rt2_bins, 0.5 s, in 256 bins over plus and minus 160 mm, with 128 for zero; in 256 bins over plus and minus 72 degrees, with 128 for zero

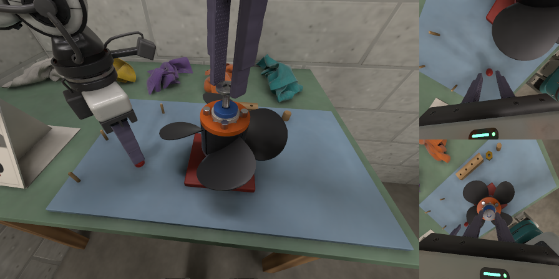R 386 -27 222, 0 0 -100, -78 -63 0, 35. L 381 169 62, 0 0 -100, -78 -63 0, 39. Base. Head 0 48. Camera 149 0 354, 67 0 -74, 0 -100 0

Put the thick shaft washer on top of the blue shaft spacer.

0 128 128 107 128 128 128 205 128 128 128 128 128 128 177 128 128 128 128 128
